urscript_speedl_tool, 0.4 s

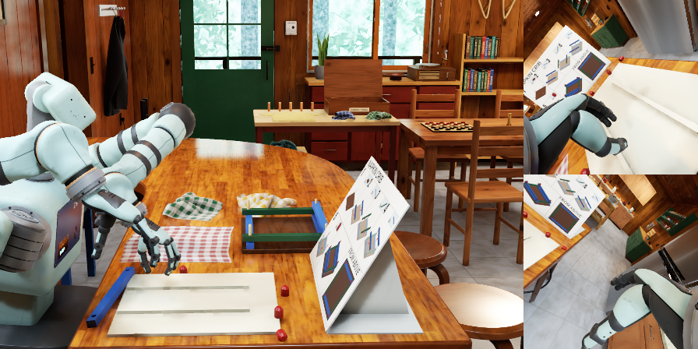R -219 387 1002, 0 100 0, 98 1 -20, 81, tips 13 -10 103, 18 89 104, 3 90 105. L -225 552 1350, 0 100 0, -99 0 11, 31, tips 13 -18 104, 18 -61 105, 3 -61 106. Base. Camera 1626, 0 24 97, 100 0 0

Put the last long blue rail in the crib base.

speedl(in_tool([-0.005, -0.024, -0.008, -0.02, 0.00, 0.00]), a=5) # right
rq_move(0) # right
set_thumb([0.000, 0.000, 0.000]) # right
set_index([0.000, 0.000, 0.000]) # right
set_middle([0.000, 0.000, 0.000]) # right
speedl(in_tool([0.004, 0.022, -0.009, 0.02, 0.00, 0.00]), a=5) # left
rq_move(157) # left
set_thumb([0.000, 0.000, 0.000]) # left
set_index([0.000, 0.000, 0.000]) # left
set_middle([0.000, 0.000, 0.000]) # left
set_base([-0.204, 0.000, 0.000])
